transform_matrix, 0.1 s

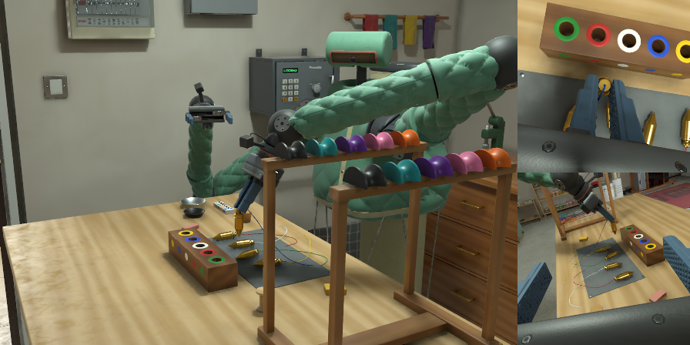R 602 -68 279, 32 95 -7, 95 -32 0, 110. L 762 390 152, 55 -7 -83, -12 -99 0, 12. Camera 1385 1467 537, -51 -82 -24, -85 53 0
right matrix: 0.019 0.948 0.319 0.602 0.070 -0.319 0.945 -0.068 0.997 0.004 -0.073 0.279; gripper: 0.110
left matrix: 0.828 -0.123 0.546 0.762 -0.103 -0.992 -0.067 0.390 0.550 -0.001 -0.835 0.152; gripper: 0.012

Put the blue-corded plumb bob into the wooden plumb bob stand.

right matrix: 0.018 0.948 0.318 0.602 0.069 -0.319 0.945 -0.069 0.997 0.005 -0.071 0.279
left matrix: 0.822 -0.149 0.550 0.787 -0.127 -0.989 -0.079 0.342 0.555 -0.005 -0.832 0.151; gripper: 0.011
